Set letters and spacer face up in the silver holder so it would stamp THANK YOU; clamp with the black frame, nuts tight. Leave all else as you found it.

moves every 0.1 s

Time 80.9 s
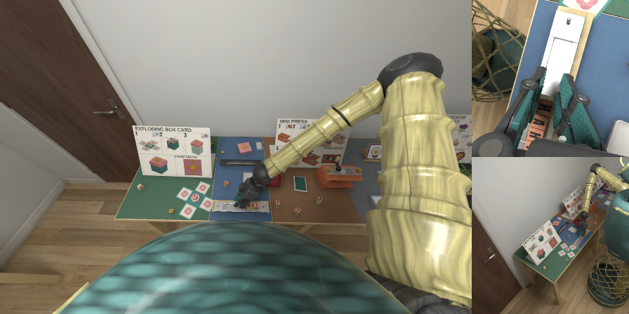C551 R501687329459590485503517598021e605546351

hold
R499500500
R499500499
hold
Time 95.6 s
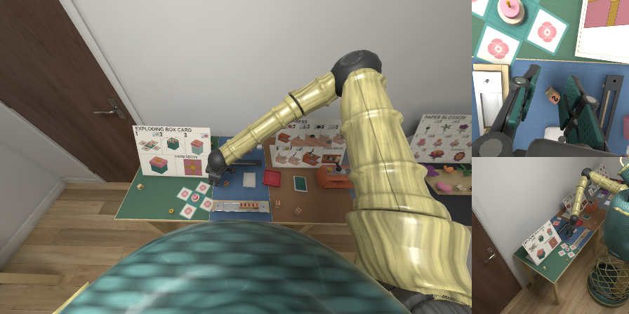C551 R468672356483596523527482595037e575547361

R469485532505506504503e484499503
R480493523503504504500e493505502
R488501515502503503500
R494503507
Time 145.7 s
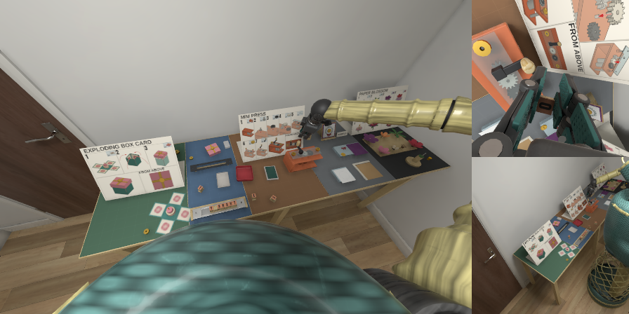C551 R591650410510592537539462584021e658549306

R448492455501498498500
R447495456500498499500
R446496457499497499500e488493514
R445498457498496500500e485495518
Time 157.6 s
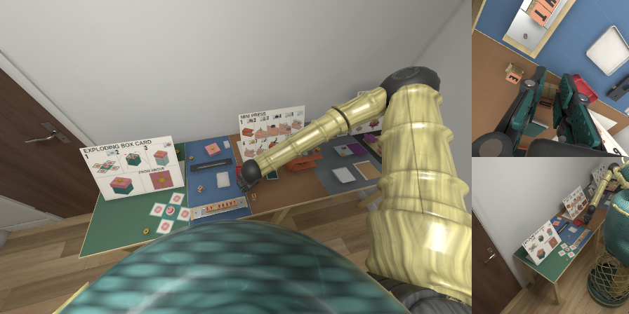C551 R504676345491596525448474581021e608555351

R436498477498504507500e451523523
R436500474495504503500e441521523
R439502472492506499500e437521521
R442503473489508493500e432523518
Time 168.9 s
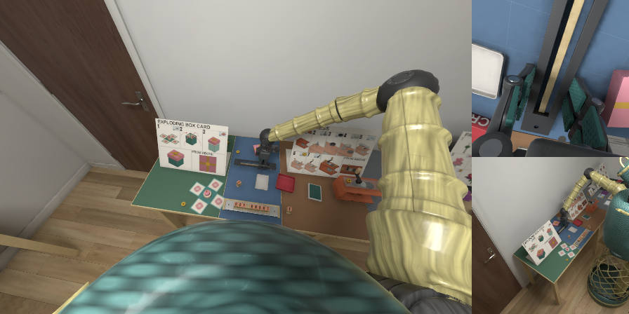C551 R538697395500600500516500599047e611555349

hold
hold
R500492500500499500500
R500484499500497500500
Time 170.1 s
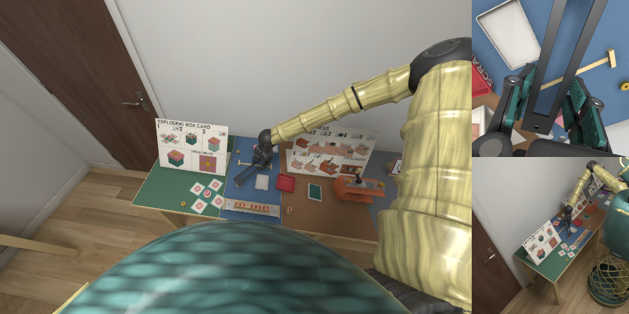C551 R529677381497599517431486571047e613536344

R470491466499459492500e469478509
R471496462497459492500e462482511
R474500457497459492500e461484511
R478501455498459492500e462487510
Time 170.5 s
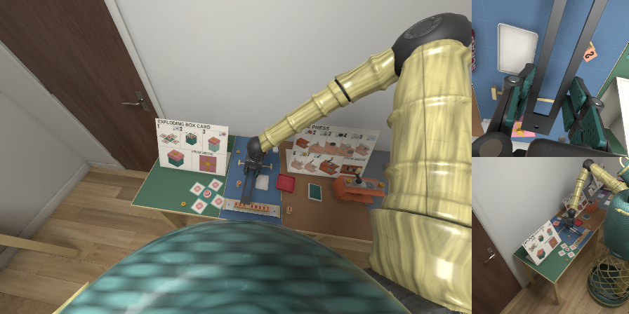C551 R517675364499599514401497516047e597528348

R482502455500458493500e462488508
R485503455500458493500e461489507
R487504455500459493500e458491507
R488504455501459493500e455492507
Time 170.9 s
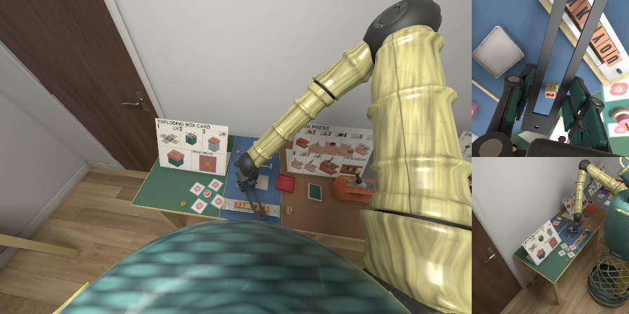C551 R510676345502599515411508454047e580523352

R489505456501458492500e450494506
R490506457501459492500
R492507461501462492500
R493508467501465493500
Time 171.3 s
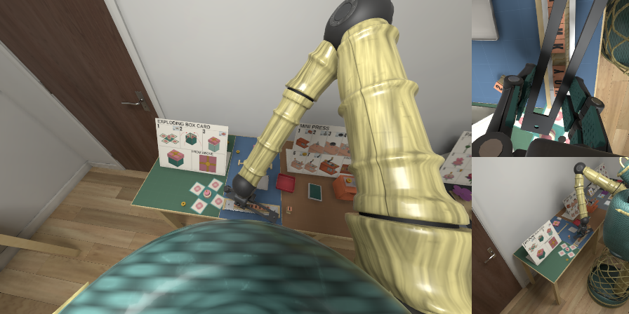C551 R505679326503598519456518412047e557521355

R495511478501474494500e459508503
R498514487500483496500e473514504
R500515495500492498500
R500513498
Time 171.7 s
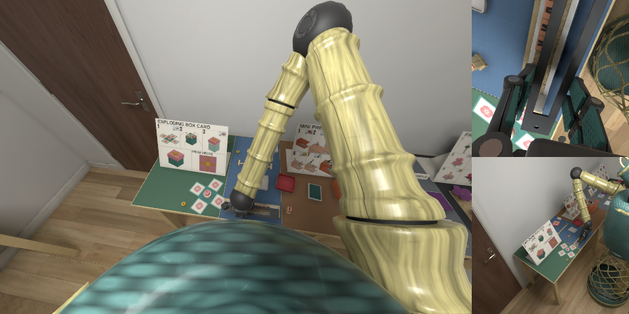C551 R504685320504598520484521403047e544526357

R499507500500500500500
hold
R500500499
hold
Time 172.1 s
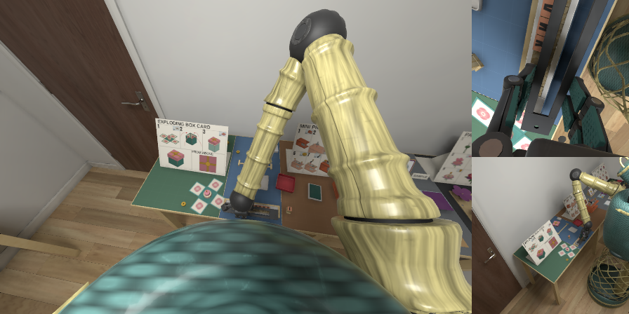C551 R504687320503598520484521403047e543529358

hold
hold
R502501505
R505502510
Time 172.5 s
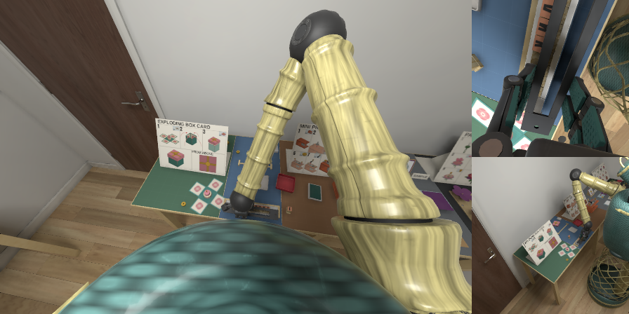C551 R504687320503598520484521403047e544529358

R505502512
R503502511
R501502509
R500503506
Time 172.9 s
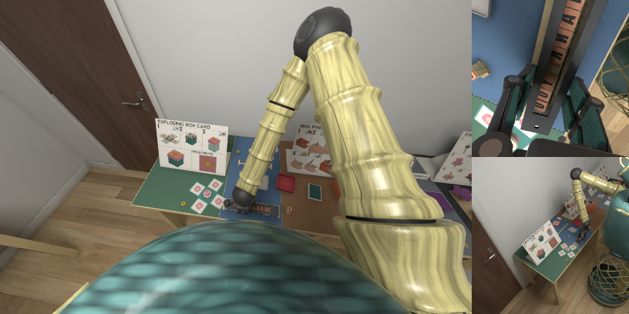C551 R506688325503598520484521403047e545527357

R500503504
R500503503
R500501503498500500500
R500500503496500500500e503495498
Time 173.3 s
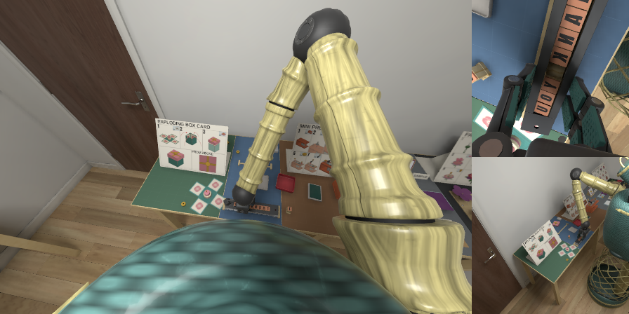C551 R506689327503598519484520403047e545528357

R501501502492500501500
R501501502488500501500
R500501501488500501500
R498501501491500501500
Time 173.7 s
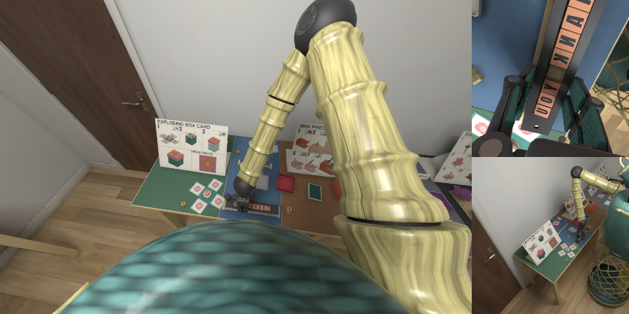C551 R506690327502600504484505401047e543522355

R498501500495500501500
R499502500
hold
hold
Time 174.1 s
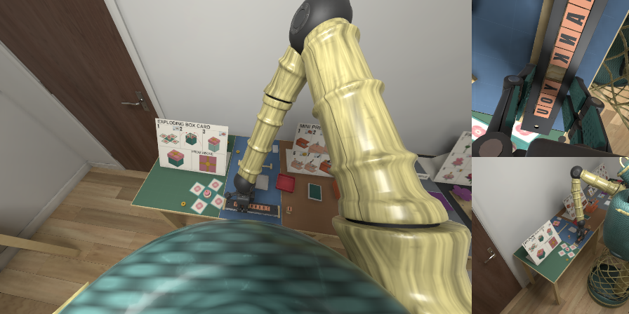C551 R505691327501600500484500401047e540521354

hold
hold
hold
R500501500
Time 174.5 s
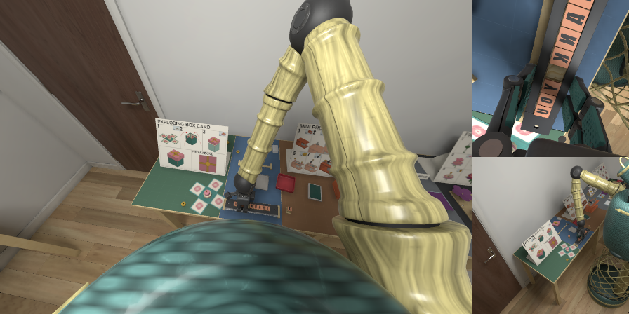C551 R506691327501600500484500401047e541521354

R500502500
R500503499
R500503500
R500504500
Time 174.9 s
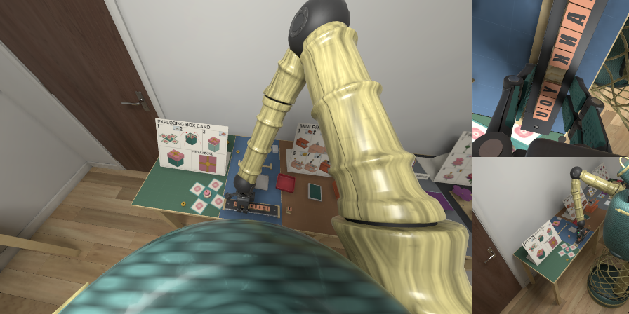C551 R506692327501600500484500401047e541523355

R500504500
R500504500
R500503500
R500503500
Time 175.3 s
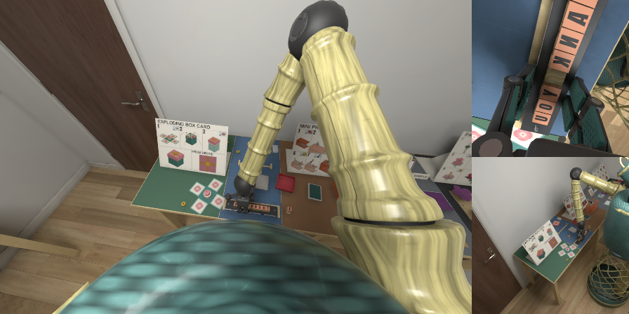C551 R506694327501600500484500401047e541525356

hold
hold
R500501500500500500510
R500501500500500500507
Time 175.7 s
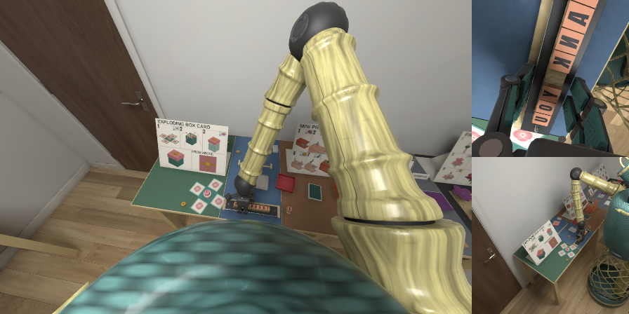C551 R506695327500600500484500401057e542526356

hold
R499499500
R499498500
R500493500
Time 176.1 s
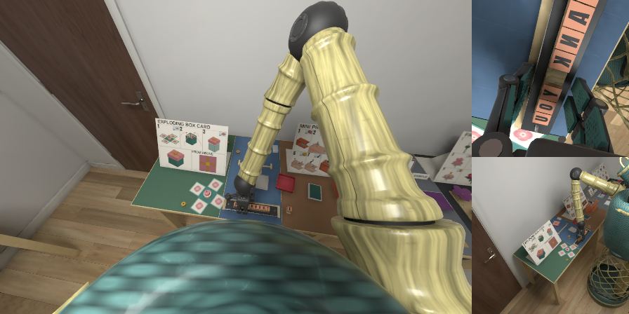C551 R506694327500600500484500401055e542525356

R500487500
R499482499500502500500
R496480500501506501500
R486480501503515503500e525493499
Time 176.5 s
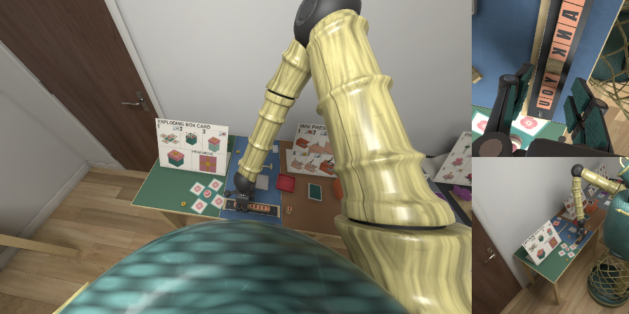C551 R504686328499600501477501403054e542518353

R474481504505524506500e540507505
R463484505505532509500e544523510
R453486505505537511495e542537514
R449489505504540513500e534547516
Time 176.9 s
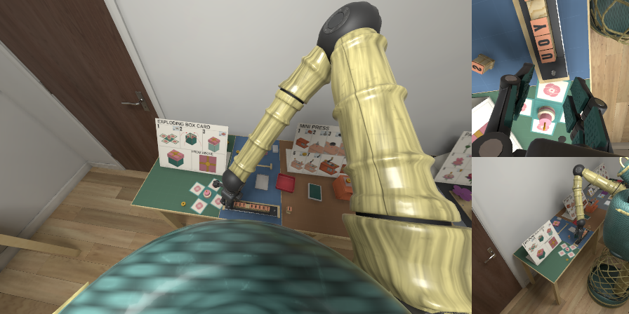C551 R487679330489599512433502426050e558526356

R449492505503540513494e523551516
R451495504500540513500e513554514
R453498503498541512497e507554513
R455500502495541511500
